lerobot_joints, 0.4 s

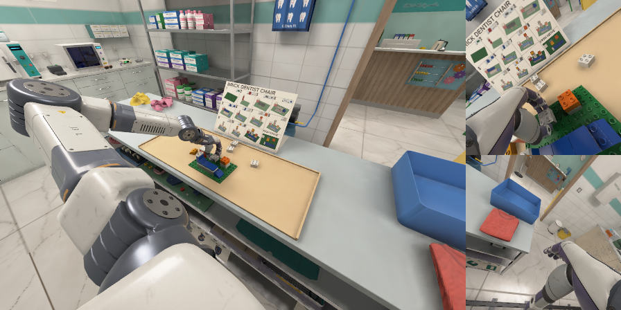R joints -50 79 98 115 94 -100 15, 351 -486 307, 0 0 -100, 100 0 0, 96, tips 15 -12 123, 21 106 124, 4 106 125, -13 107 122, -28 104 102. L joints 42 112 -69 111 79 -25 31, 393 574 41, 3 -3 -100, -96 -27 -2, 26, tips 15 -27 124, 24 -68 125, 6 -67 125, -10 -43 56, -22 -42 51. Torso joints 655. Base. Head 52 39. Camera 103 67 517, 48 61 -63, 78 -62 0
{"right_j1.pos": -50.1, "right_j2.pos": 79.3, "right_j3.pos": 98.3, "right_j4.pos": 115.2, "right_j5.pos": 94.4, "right_j6.pos": -100.2, "right_j7.pos": 14.9, "right_grip.pos": 100, "right_thumb_x.pos": 14.9, "right_thumb_y.pos": -12.0, "right_thumb_z.pos": 123.1, "right_index_x.pos": 21.1, "right_index_y.pos": 105.6, "right_index_z.pos": 124.2, "right_middle_x.pos": 3.9, "right_middle_y.pos": 106.3, "right_middle_z.pos": 125.3, "right_ring_x.pos": -12.6, "right_ring_y.pos": 106.7, "right_ring_z.pos": 121.6, "right_little_x.pos": -28.1, "right_little_y.pos": 104.4, "right_little_z.pos": 102.2, "left_j1.pos": 42.4, "left_j2.pos": 112.4, "left_j3.pos": -69.4, "left_j4.pos": 111.0, "left_j5.pos": 79.2, "left_j6.pos": -25.3, "left_j7.pos": 30.6, "left_grip.pos": 27, "left_thumb_x.pos": 14.6, "left_thumb_y.pos": -27.0, "left_thumb_z.pos": 124.1, "left_index_x.pos": 23.6, "left_index_y.pos": -67.6, "left_index_z.pos": 125.2, "left_middle_x.pos": 5.5, "left_middle_y.pos": -67.5, "left_middle_z.pos": 125.4, "left_ring_x.pos": -10.5, "left_ring_y.pos": -42.9, "left_ring_z.pos": 56.0, "left_little_x.pos": -22.1, "left_little_y.pos": -42.0, "left_little_z.pos": 50.6, "t1.pos": 654.8, "forward.pos": 0.0, "left.pos": 0.0, "turn_left.pos": 0.0, "pan.pos": 51.6, "tilt.pos": 39.1}

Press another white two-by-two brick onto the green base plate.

{"right_j1.pos": -50.1, "right_j2.pos": 79.4, "right_j3.pos": 98.3, "right_j4.pos": 115.2, "right_j5.pos": 94.4, "right_j6.pos": -100.2, "right_j7.pos": 14.9, "right_grip.pos": 100, "right_thumb_x.pos": 14.9, "right_thumb_y.pos": -12.0, "right_thumb_z.pos": 123.1, "right_index_x.pos": 21.1, "right_index_y.pos": 105.6, "right_index_z.pos": 124.3, "right_middle_x.pos": 3.9, "right_middle_y.pos": 106.3, "right_middle_z.pos": 125.3, "right_ring_x.pos": -12.6, "right_ring_y.pos": 106.7, "right_ring_z.pos": 121.6, "right_little_x.pos": -28.1, "right_little_y.pos": 104.3, "right_little_z.pos": 102.2, "left_j1.pos": 42.2, "left_j2.pos": 112.3, "left_j3.pos": -69.4, "left_j4.pos": 111.1, "left_j5.pos": 79.1, "left_j6.pos": -24.9, "left_j7.pos": 30.2, "left_grip.pos": 11, "left_thumb_x.pos": 17.8, "left_thumb_y.pos": -58.0, "left_thumb_z.pos": 112.1, "left_index_x.pos": 21.6, "left_index_y.pos": -50.8, "left_index_z.pos": 120.2, "left_middle_x.pos": 5.2, "left_middle_y.pos": -51.1, "left_middle_z.pos": 118.6, "left_ring_x.pos": -10.7, "left_ring_y.pos": -43.1, "left_ring_z.pos": 56.0, "left_little_x.pos": -21.5, "left_little_y.pos": -41.6, "left_little_z.pos": 50.9, "t1.pos": 654.7, "forward.pos": 0.0, "left.pos": -0.1, "turn_left.pos": 0.0, "pan.pos": 51.6, "tilt.pos": 39.1}
